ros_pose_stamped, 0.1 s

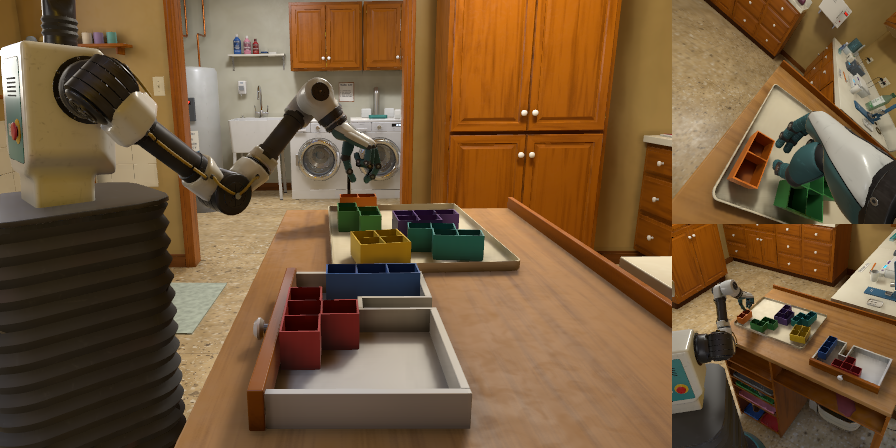R 592 -266 102, 0 0 -100, 74 -68 0, 17, tips 14 31 124, 24 62 125, 6 63 125, -10 40 66, -21 39 59. Base. Camera -295 -1201 314, 63 73 -25, 75 -66 -1
pose: {position: {x: 0.5923, y: -0.2663, z: 0.1019}, orientation: {x: -0.916, y: -0.402, z: 0.000, w: 0.001}}
gripper: {position: 0.0169}
thumb: {thumb_x: 0.0144, thumb_y: 0.0306, thumb_z: 0.1238}
index: {index_x: 0.0236, index_y: 0.0625, index_z: 0.1252}
middle: {middle_x: 0.0059, middle_y: 0.0626, middle_z: 0.1248}
ring: {ring_x: -0.0096, ring_y: 0.0402, ring_z: 0.0657}
little: {little_x: -0.0212, little_y: 0.0393, little_z: 0.0592}
base: {forward: 0.0000, left: 0.0000, turn_left: 0.000}

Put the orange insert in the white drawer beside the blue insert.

pose: {position: {x: 0.5917, y: -0.2663, z: 0.1022}, orientation: {x: -0.916, y: -0.402, z: -0.001, w: 0.001}}
thumb: {thumb_x: 0.0144, thumb_y: 0.0307, thumb_z: 0.1238}
index: {index_x: 0.0236, index_y: 0.0624, index_z: 0.1252}
ring: {ring_x: -0.0096, ring_y: 0.0402, ring_z: 0.0655}
little: {little_x: -0.0207, little_y: 0.0392, little_z: 0.0584}
base: {forward: 0.0001, left: 0.0000, turn_left: 0.044}
